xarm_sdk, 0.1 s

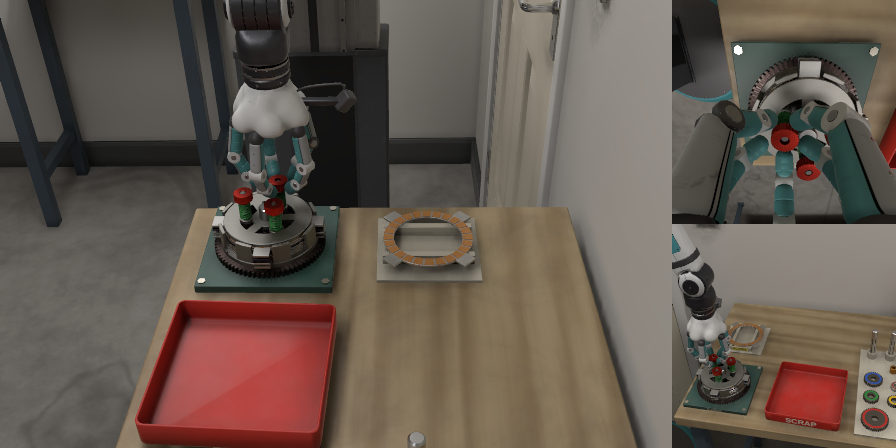R 450 4 954, 0 0 -100, 60 -80 0, 30, tips 0 -23 147, 22 -7 146, 13 18 146, -13 19 146, -23 -7 147. Base. Camera 1372 173 1562, -80 -8 -59, -7 100 -5
arm.set_servo_cartesian([450.3, 4.2, 953.5, 179.9, -0.1, 36.9])
arm.set_gripper_position(162)
arm.move_thumb(0.0, -23.4, 146.8)
arm.move_index(21.6, -7.0, 146.1)
arm.move_middle(13.0, 18.4, 146.3)
arm.move_ring(-13.5, 19.1, 146.4)
arm.move_little(-22.7, -6.9, 146.9)
base.move(0.0, 0.0, 0.0)

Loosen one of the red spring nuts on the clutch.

arm.set_servo_cartesian([450.7, 4.2, 953.7, 179.8, 0.0, 10.9])
arm.set_gripper_position(163)
arm.move_index(20.9, -7.1, 146.2)
arm.move_middle(13.3, 18.7, 146.4)
arm.move_ring(-13.5, 18.6, 146.5)
arm.move_little(-22.6, -6.8, 146.9)
